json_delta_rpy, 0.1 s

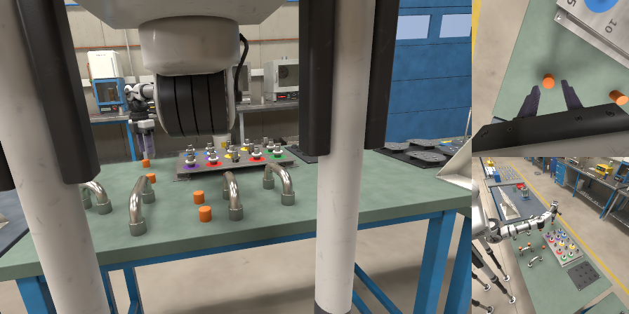R 889 211 71, 0 0 -100, -75 -66 0, 42. Base. Camera -145 8 313, 95 -14 -29, -17 -98 -6

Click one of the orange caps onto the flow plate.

{"arm": {"position": {"x": -0.2, "y": 0.8, "z": -0.9}}}
